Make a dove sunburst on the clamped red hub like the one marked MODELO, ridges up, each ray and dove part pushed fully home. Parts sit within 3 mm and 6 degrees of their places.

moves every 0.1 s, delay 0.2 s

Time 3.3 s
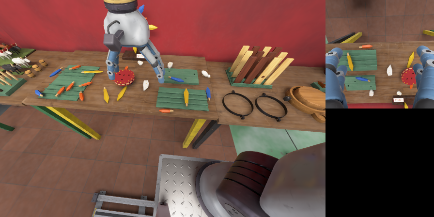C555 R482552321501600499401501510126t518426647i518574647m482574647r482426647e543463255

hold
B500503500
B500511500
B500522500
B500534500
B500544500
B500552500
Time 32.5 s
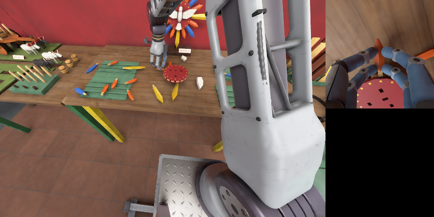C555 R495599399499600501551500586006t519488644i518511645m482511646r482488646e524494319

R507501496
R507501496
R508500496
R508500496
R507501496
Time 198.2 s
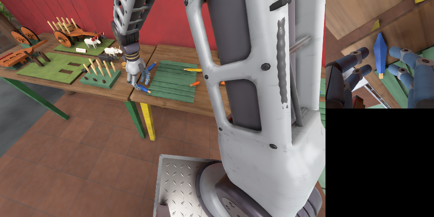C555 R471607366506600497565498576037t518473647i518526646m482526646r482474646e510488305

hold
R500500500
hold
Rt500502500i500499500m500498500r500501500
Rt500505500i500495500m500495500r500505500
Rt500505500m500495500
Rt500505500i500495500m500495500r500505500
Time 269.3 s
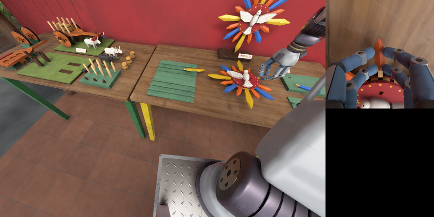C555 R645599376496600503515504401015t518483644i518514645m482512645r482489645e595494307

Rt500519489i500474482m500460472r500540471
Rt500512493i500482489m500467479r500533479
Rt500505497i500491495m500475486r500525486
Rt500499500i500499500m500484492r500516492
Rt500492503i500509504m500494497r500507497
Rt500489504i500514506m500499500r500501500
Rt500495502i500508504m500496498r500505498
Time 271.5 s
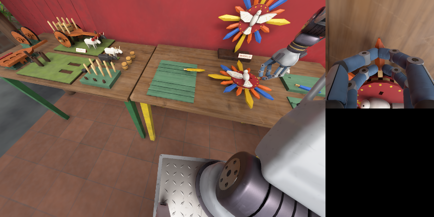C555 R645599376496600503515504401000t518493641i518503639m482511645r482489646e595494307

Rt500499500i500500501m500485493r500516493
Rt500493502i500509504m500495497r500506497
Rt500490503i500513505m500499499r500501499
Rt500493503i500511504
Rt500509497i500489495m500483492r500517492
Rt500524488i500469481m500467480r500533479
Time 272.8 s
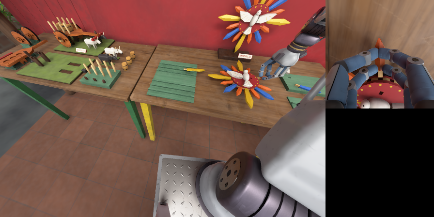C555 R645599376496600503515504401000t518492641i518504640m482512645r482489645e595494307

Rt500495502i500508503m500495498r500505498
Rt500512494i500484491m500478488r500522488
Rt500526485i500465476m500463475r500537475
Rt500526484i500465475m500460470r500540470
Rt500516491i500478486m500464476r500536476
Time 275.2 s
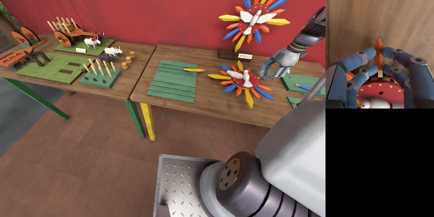C555 R645599376496600503515504401000t518493641i518503640m482511645r482489645e595494307

Rt500512493i500482489m500467479r500533479
Rt500506496i500490495m500475486r500525486
Rt500499500i500499500m500484493r500516492
Rt500493502i500508504m500493497r500507497
Rt500490504i500514506m500499500r500501500
Rt500495502i500507503m500494497r500507497
Rt500512494i500484491m500476487r500524487
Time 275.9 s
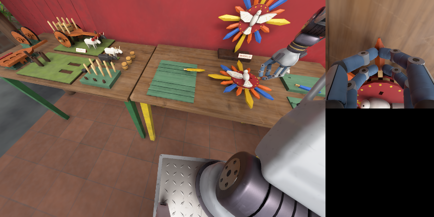C555 R645599376496600503515504401007t518487643i518510643m482512645r482489646e595494307

Rt500527485i500465476m500462474r500538474
Rt500526485i500466476m500460471r500540470
Rt500518489i500476483m500462473r500539472
Rt500511494i500484491m500469481r500532480
Rt500504497i500492496m500477487r500524487
Rt500498501i500501501m500486494r500515493
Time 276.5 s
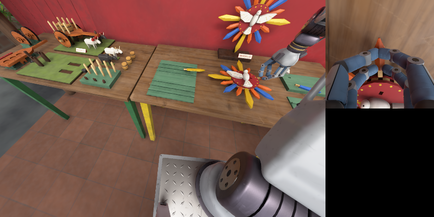C555 R645599376496600503515504401000t518493641i518503640m482511645r482489646e595494307

Rt500491503i500510505m500496498r500505498
Rt500490504i500514506m500499500r500501499
Rt500497501i500505502m500494497r500507497
Rt500514494i500481490m500476487r500524487
Rt500528485i500463475m500462474r500538474
Rt500525485i500466475m500460470r500540470
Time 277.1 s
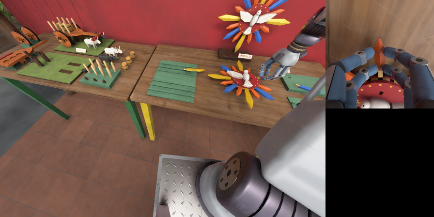C555 R645599376496600503515504401004t518488642i518509642m482512645r482489645e595494307

Rt500515491i500479486m500465477r500535477
Rt500509495i500487493m500472484r500528484
Rt500502499i500496499m500481491r500519491
Rt500495502i500505503m500490496r500510496
Rt500490504i500513506m500499500r500501500
Ri500512505
Rt500505498i500494497m500484493r500516493
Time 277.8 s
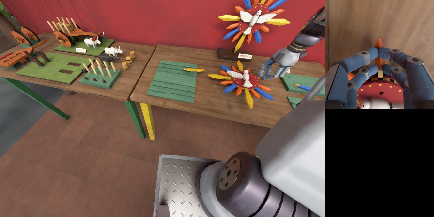C555 R645599376496600503515504401003t518488643i518508643m482512645r482489645e595494307

Rt500522489i500471482m500469481r500531481
Rt500529483i500462472m500460470r500540470
Rt500520487i500473479
Rt500513492i500481488m500466478r500534478
Rt500507496i500490494m500474485r500526485
Rt500500499i500498499m500483491r500517491
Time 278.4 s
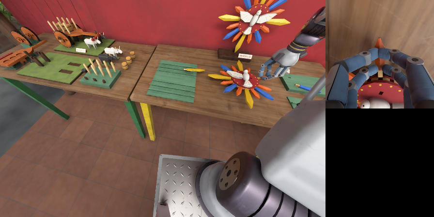C555 R645599376496600503515504401000t518493641i518503640m482511645r482489646e595494307

Rt500494503i500508504m500492497r500508497
Rt500490504i500514506m500499499r500501499
Rt500494502i500509504m500495498r500505498
Rt500511494i500485492m500478488r500522488
Rt500526486i500465477m500463476r500537475
Rt500526485i500465475m500460471r500540470
Rt500516491i500478485m500464475r500537475
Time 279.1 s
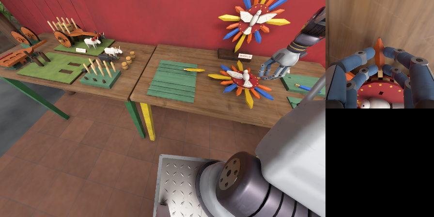C555 R645599376496600503515504401000t518492641i518505641m482511645r482489645e595494307

Rt500509495i500486492m500471483r500529483
Rt500503498i500494497m500479489r500521489
Rt500496502i500503502m500489495r500512495
Rt500489504i500513505m500499499r500502499
Ri500513506m500499500r500501500
Rt500501499i500499500m500490495r500510495
Rt500518492i500476487m500473485r500527485
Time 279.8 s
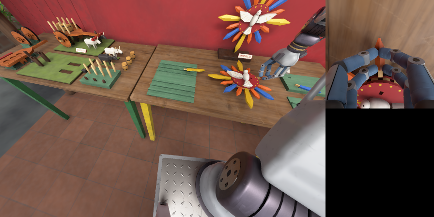C555 R645599376496600503515504401013t518484644i518513644m482512645r482489645e595494307

Rt500530483i500461472m500460471r500540471
Rt500523486i500469477r500540470
Rt500516491i500478486m500464476r500536476
Rt500509495i500486492m500472483r500528483
Rt500503499i500495498m500480490r500520490
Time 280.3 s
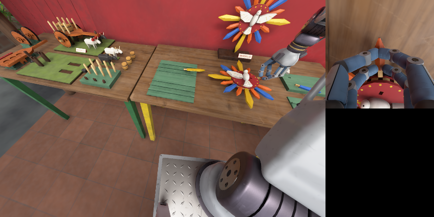C555 R645599376496600503515504401000t518493641i518504640m482512645r482489645e595494307

Rt500496501i500504502m500489495r500511495
Rt500490504i500513506m500499500r500501500
Ri500512505
Rt500503499i500496498m500486494r500514494
Rt500520489i500473483m500470482r500530481
Rt500529483i500462472m500460470r500540470
Rt500521487i500472479
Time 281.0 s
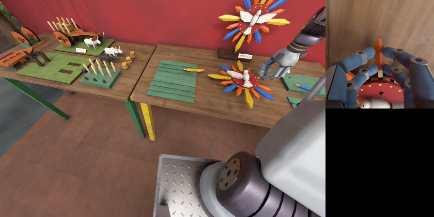C555 R645599376496600503515504401000t518492641i518504640m482511645r482489646e595494307

Rt500514492i500480488m500466477r500534477
Rt500507496i500489494m500473485r500527484
Rt500501499i500497499m500482491r500518491
Rt500494502i500506503m500491496r500509496
Rt500489504i500513506m500499499r500501499
hold
Rt500508497i500490495m500481491r500519491
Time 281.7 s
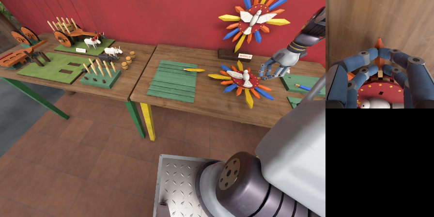C555 R645599376496600503515504401010t518485644i518511644m482512645r482489645e595494307

Rt500525487i500468480m500466479r500534478
Rt500529483i500463473m500460471r500540470
Rt500519488i500475482m500461472r500539472
Rt500512493i500483490m500468480r500532480
Rt500505497i500492496m500476487r500524487
Rt500499500i500500501m500485493r500515493
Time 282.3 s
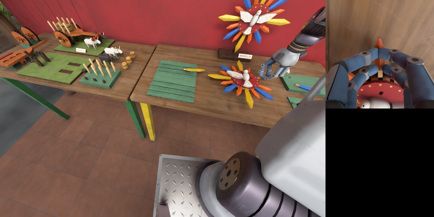C555 R645599376496600503515504401000t518493641i518503639m482511645r482489645e595494307

Rt500492503i500510505m500494498r500506498
Rt500490504i500514506m500499500r500501500
Rt500494503i500509504m500497499r500503499
Rt500512495i500485492m500479489r500521489
Rt500526486i500466477m500465476r500535476
Rt500528484i500464474m500460471r500540470
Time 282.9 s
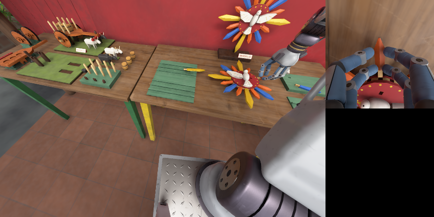C555 R645599376496600503515504401008t518487644i518511644m482511645r482489646e595494307

Rt500518489i500475483m500462473r500539472
Rt500512493i500483490m500469480r500532480
Rt500505497i500492496m500477487r500524487
Rt500498500i500500501m500486493r500514493
Rt500492503i500510505m500496498r500505498
Rt500490504i500513506m500499500r500501500
Rt500496502i500507503m500495498r500505498
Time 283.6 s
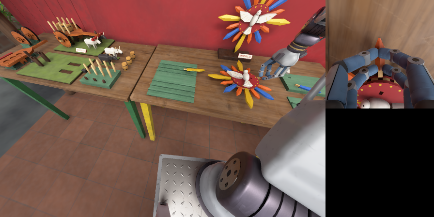C555 R645599376496600503515504401004t518488643i518508642m482512645r482489646e595494307

Rt500513494i500483491m500478488r500522488
Rt500527485i500465476m500463475r500537474
Rt500526485i500465475m500460471r500540470
Rt500517490i500476484m500463475r500537474
Rt500510494i500484491m500470482r500530481
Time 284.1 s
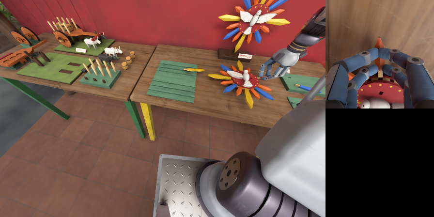C555 R645599376496600503515504401000t518493641i518503640m482511645r482489646e595494307

Rt500504498i500493497m500478489r500522488
Rt500497501i500502501m500488494r500513494
Rt500491504i500511505m500498499r500503499
Rt500490503i500513505m500499499r500501499
Rt500498501i500504502m500494497r500507497
Rt500515493i500480489m500476487r500524487
Rt500528484i500463475m500462474r500538473
Rt500525485i500466476m500460471r500540470
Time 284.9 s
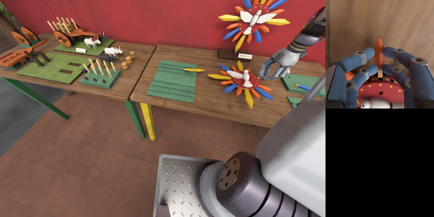C555 R645599376496600503515504401011t518486644i518512644m482512645r482489645e595494307

Rt500516491i500479486m500465477r500535476
Rt500509495i500487493m500472484r500528484
Rt500502499i500496499m500481491r500519491
Rt500496502i500505503m500490497r500510496
Rt500490504i500513506m500499500r500501500
Ri500512505
Rt500505497i500493496m500484492r500516492
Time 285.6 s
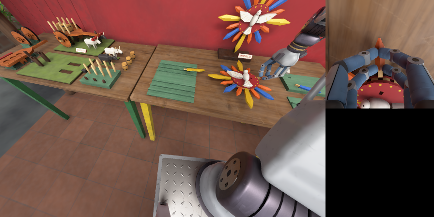C555 R645599376496600503515504401003t518488643i518508643m482512646r482489646e595494307

Rt500522488i500471482m500469481r500531480
Rt500529482i500462472m500460470r500541469
Rt500519489i500475482m500462473r500539472
Rt500512494i500483490m500469481r500532480
Rt500505497i500492496m500477487r500524487
Rt500498500i500501501m500486493r500515493
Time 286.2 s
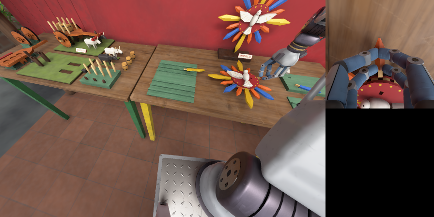C555 R645599376496600503515504401000t518492641i518503640m482511645r482489646e595494307

Rt500492503i500510505m500496498r500505498
Rt500490504i500513506m500499500r500501500
Rt500497502i500505502m500494497r500507497
Rt500514494i500481490m500476488r500524487
Rt500528484i500464475m500462474r500538473
Rt500525485i500467476m500460471r500540470
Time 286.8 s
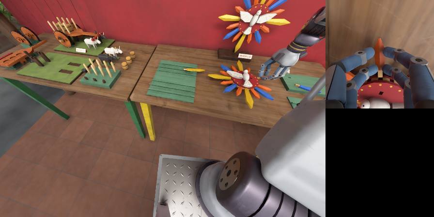C555 R645599376496600503515504401003t518489643i518508642m482511645r482489646e595494307

Rt500517490i500477484m500463475r500537474
Rt500511494i500485491m500470482r500530481
Rt500504498i500493497m500479489r500522488
Rt500498501i500502502m500488495r500513494
Rt500494502i500507503m500492497r500508496
Rt500490502i500512504m500498498r500502498
Rt500485503i500519505m500508500r500492500
Rt500484503i500520504m500514501r500485501
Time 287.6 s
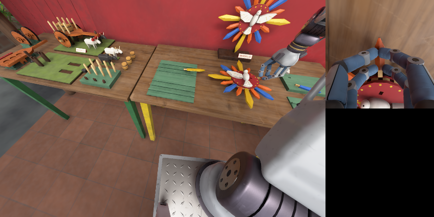C555 R645599376496600503515504401002t518489643i518507642m482512646r482489645e595494307

Rm500515502r500485502
Rt500495501
R500497500i500502500
R500485500t500501500m500501500r500499500
R500473500
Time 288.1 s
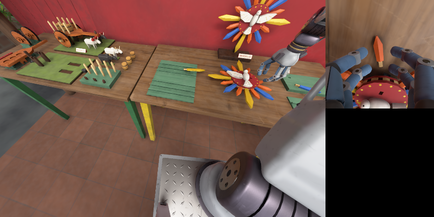C555 R645599376496600503515504401041t518471646i518528647m482526647r482474647e595494307

R500468500i500499500
R500472500
R500483500
R500494500t500501500i500499500
hold
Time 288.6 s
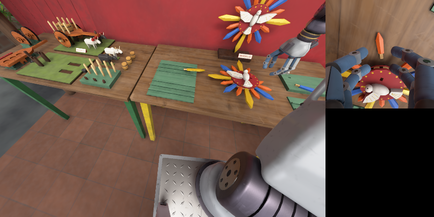C555 R645586376496600504515504401039t518472646i518527646m482526647r482474647e593490304

hold
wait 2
R501501500
R501501499
hold
hold
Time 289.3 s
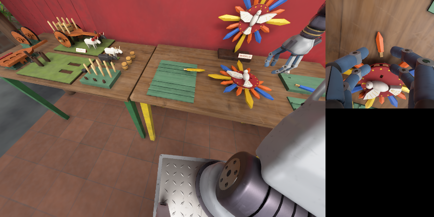C555 R645586375496600503515504401037t518473646i518527646m482526647r482474647e593490304

R500501501
R501505502499497498500
R501511504499494497500
R500518503499494497500
R500521502499495497500
R500514501
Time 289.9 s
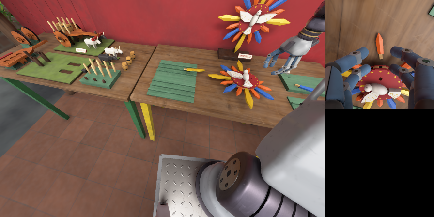C555 R645590377499600502521502402037t518473646i518527646m482526647r482474647e593491306

R500505500500499499500
hold
hold
R498512500499500500500i500499500m500499500r500501500
R496526500498499500500t500501500i500497499m500497499r500503499
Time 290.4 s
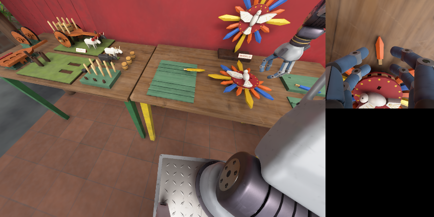C555 R646594377501600501524501403037t518473646i518527646m482526647r482474647e593492307

R495534500498499501500t500507498i500489497m500489497r500511497
R497532499t500502500i500499500m500499500r500501500
R499524499499500500500t500504500i500494499m500494499r500506499
R500513500t500497502i500505502m500505502r500495502
R500505500t500498501m500504501r500496501
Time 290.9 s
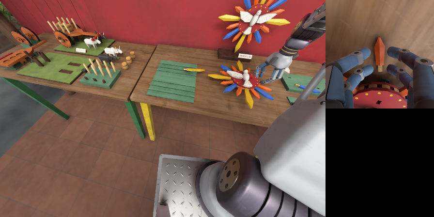C555 R644608376500600499525499403028t518477645i518521645m482521645r482479645e596497311

R500502500
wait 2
Rt500502500i500498500m500499500r500502500
Rt500505500i500495500m500495500r500505500
Rt500505500i500495500
Rt500505500i500495500m500495500r500505500
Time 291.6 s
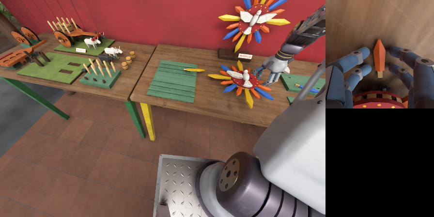C555 R644610376501600499525498403032t518476647i518524647m482524646r482476646e596498312

Rt500505500i500495500m500495500r500505500
Rt500505500i500495500m500495500r500505500
Rt500505500i500495500m500495500r500505500
Rt500501500i500499500m500495500r500505500
Rm500495500r500505500
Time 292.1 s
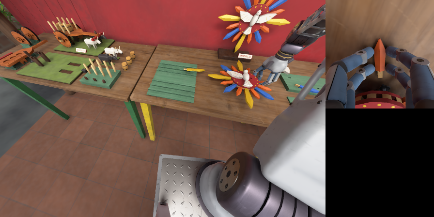C555 R644610376501600499525498403018t518484647i518518647m482517646r482484647e596498312

Rt500507497i500489496m500491497r500509497
R500500500t500508497m500492496r500508496
R500497500
R500493500t500504499m500494498r500506498
R500479500500502500500t500504499i500493498m500494498r500507498
